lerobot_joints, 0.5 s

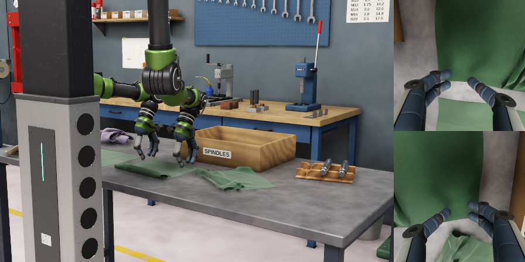R joints -20 -1 81 12 -112 22, 374 -97 32, 10 0 -100, 100 -1 10, 30, tips 0 -24 146, 12 23 147, -12 23 146. L joints -20 -1 82 12 -113 21, 374 98 33, 10 0 -100, -100 1 -10, 30, tips 0 24 145, 12 -23 147, -12 -23 146. Torso joints 839. Base. Camera -1028 -1197 458, 79 59 -17, 60 -80 0
{"right_j1.pos": -19.8, "right_j2.pos": -1.0, "right_j3.pos": 81.4, "right_j4.pos": 12.5, "right_j5.pos": -112.5, "right_j6.pos": 22.0, "right_grip.pos": 24, "right_thumb_x.pos": 0.0, "right_thumb_y.pos": -24.4, "right_thumb_z.pos": 145.7, "right_index_x.pos": 11.5, "right_index_y.pos": 22.9, "right_index_z.pos": 146.5, "right_middle_x.pos": -11.5, "right_middle_y.pos": 22.8, "right_middle_z.pos": 146.2, "left_j1.pos": -19.8, "left_j2.pos": -1.0, "left_j3.pos": 81.5, "left_j4.pos": 11.7, "left_j5.pos": -112.9, "left_j6.pos": 20.7, "left_grip.pos": 24, "left_thumb_x.pos": 0.0, "left_thumb_y.pos": 23.9, "left_thumb_z.pos": 145.5, "left_index_x.pos": 11.5, "left_index_y.pos": -23.1, "left_index_z.pos": 146.5, "left_middle_x.pos": -11.5, "left_middle_y.pos": -22.8, "left_middle_z.pos": 146.4, "t1.pos": 839.5, "forward.pos": 0.0, "left.pos": 0.0, "turn_left.pos": 0.0}

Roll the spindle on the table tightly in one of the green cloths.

{"right_j1.pos": -18.8, "right_j2.pos": 2.5, "right_j3.pos": 76.3, "right_j4.pos": 12.2, "right_j5.pos": -112.2, "right_j6.pos": 20.5, "right_grip.pos": 24, "right_thumb_x.pos": 0.0, "right_thumb_y.pos": -24.5, "right_thumb_z.pos": 145.7, "right_index_x.pos": 11.5, "right_index_y.pos": 22.6, "right_index_z.pos": 146.5, "right_middle_x.pos": -11.5, "right_middle_y.pos": 22.9, "right_middle_z.pos": 146.2, "left_j1.pos": -18.7, "left_j2.pos": 2.5, "left_j3.pos": 76.5, "left_j4.pos": 11.4, "left_j5.pos": -112.6, "left_j6.pos": 19.8, "left_grip.pos": 24, "left_thumb_x.pos": 0.0, "left_thumb_y.pos": 24.0, "left_thumb_z.pos": 145.4, "left_index_x.pos": 11.5, "left_index_y.pos": -23.2, "left_index_z.pos": 146.4, "left_middle_x.pos": -11.5, "left_middle_y.pos": -22.9, "left_middle_z.pos": 146.3, "t1.pos": 839.5, "forward.pos": 0.0, "left.pos": 0.0, "turn_left.pos": 0.0}
